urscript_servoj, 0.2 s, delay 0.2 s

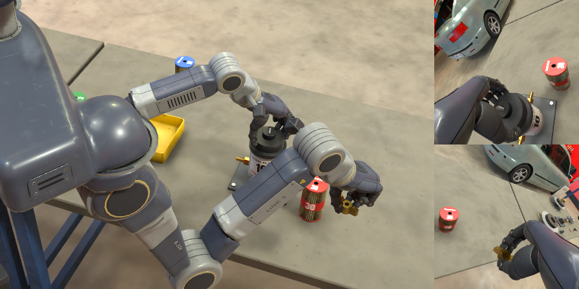R joints 9 28 6 102 2 -93 -7, 531 -287 243, 0 0 -100, 99 -12 0, 14, tips 15 32 124, 23 60 125, 6 61 125, -10 43 56, -22 42 51. L joints -19 36 -2 69 -4 -68 8, 610 18 153, 0 0 -100, -98 22 0, 66, tips 15 -9 125, 22 -89 126, 4 -90 125, -12 -85 122, -27 -86 109. Torso joints 680. Base. Camera -201 -782 1145, 47 57 -67, 79 -61 4
servoj([0.1552, 0.4888, 0.0971, 1.7720, 0.0404, -1.6147, -0.1244]) # right
rq_move(219) # right
set_thumb([0.015, 0.032, 0.124]) # right
set_index([0.023, 0.060, 0.125]) # right
set_middle([0.006, 0.061, 0.125]) # right
set_ring([-0.010, 0.043, 0.056]) # right
set_little([-0.022, 0.042, 0.051]) # right
servoj([-0.3253, 0.6301, -0.0372, 1.1976, -0.0687, -1.1844, 0.1431]) # left
rq_move(80) # left
set_thumb([0.015, -0.009, 0.125]) # left
set_index([0.022, -0.089, 0.126]) # left
set_middle([0.004, -0.090, 0.125]) # left
set_ring([-0.012, -0.085, 0.122]) # left
set_little([-0.027, -0.086, 0.109]) # left
set_torso([0.680])
set_base([0.000, 0.000, 0.0000])

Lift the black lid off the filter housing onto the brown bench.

servoj([0.1553, 0.4886, 0.0971, 1.7733, 0.0405, -1.6155, -0.1246]) # right
rq_move(255) # right
set_thumb([0.015, 0.043, 0.121]) # right
set_index([0.023, 0.055, 0.124]) # right
set_middle([0.006, 0.054, 0.122]) # right
set_ring([-0.010, 0.044, 0.055]) # right
set_little([-0.021, 0.041, 0.051]) # right
servoj([-0.3257, 0.6437, -0.0372, 1.2198, -0.0679, -1.2196, 0.1409]) # left
rq_move(120) # left
set_thumb([0.016, -0.029, 0.122]) # left
set_index([0.021, -0.076, 0.126]) # left
set_middle([0.004, -0.082, 0.125]) # left
set_ring([-0.012, -0.084, 0.122]) # left
set_little([-0.028, -0.087, 0.109]) # left
